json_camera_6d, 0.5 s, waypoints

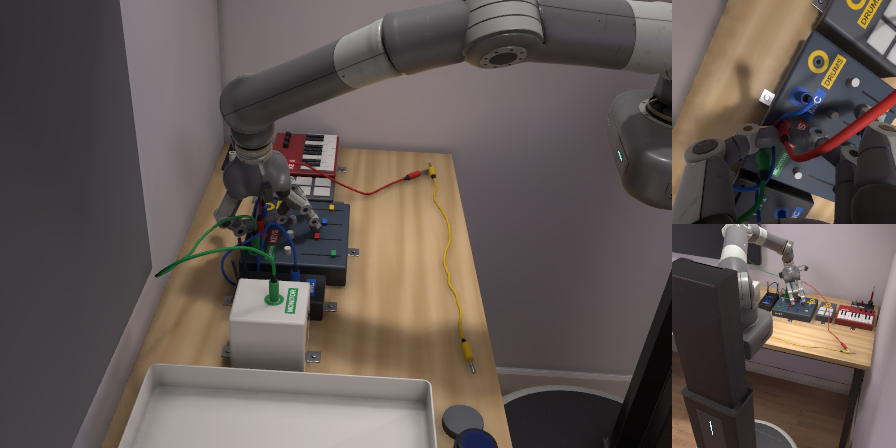R -138 5 1292, -2 70 72, 92 -28 29, 8, tips 0 -18 156, 30 99 175, 0 14 158, -30 97 175. Base. Camera 1564, 4 -84 -54
{"arm": {"position": [-0.138, 0.005, 1.292], "rotation": [-0.403, -0.663, 0.632, 0.915, -0.276, 0.293], "gripper": 0.008, "thumb": [0.000, -0.018, 0.156], "index": [0.030, 0.099, 0.175], "middle": [0.000, 0.014, 0.158], "ring": [-0.030, 0.097, 0.175]}, "base": [0.000, 0.000, 0.000]}

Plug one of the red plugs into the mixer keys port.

{"arm": {"position": [-0.135, 0.008, 1.294], "rotation": [-0.406, -0.659, 0.633, 0.914, -0.289, 0.285], "gripper": 0.000, "thumb": [0.000, 0.005, 0.143], "index": [0.030, 0.095, 0.176], "middle": [0.000, -0.020, 0.135], "ring": [-0.030, 0.095, 0.176]}, "base": [0.000, 0.000, 0.000]}
